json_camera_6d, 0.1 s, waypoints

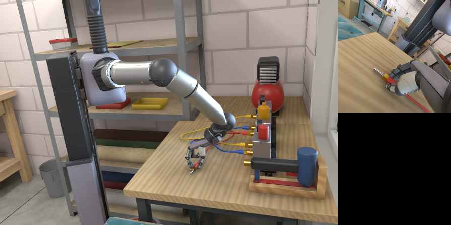R 97 198 1069, -6 99 11, -90 -10 42, 13, tips 13 26 105, 20 52 105, 5 52 105, -8 34 55. Base. Camera 558, -10 -94 -33
{"arm": {"position": [0.097, 0.198, 1.069], "rotation": [-0.424, 0.079, -0.902, -0.904, -0.103, 0.415], "gripper": 0.013, "thumb": [0.013, 0.026, 0.105], "index": [0.020, 0.052, 0.105], "middle": [0.005, 0.052, 0.105], "ring": [-0.008, 0.034, 0.055]}, "base": [0.000, 0.000, 0.000]}

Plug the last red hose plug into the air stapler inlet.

{"arm": {"position": [0.095, 0.169, 1.058], "rotation": [-0.421, 0.078, -0.904, -0.905, -0.103, 0.413], "gripper": 0.000, "thumb": [0.014, 0.041, 0.100], "index": [0.019, 0.045, 0.103], "middle": [0.005, 0.046, 0.103], "ring": [-0.008, 0.034, 0.052]}, "base": [0.000, 0.000, 0.000]}
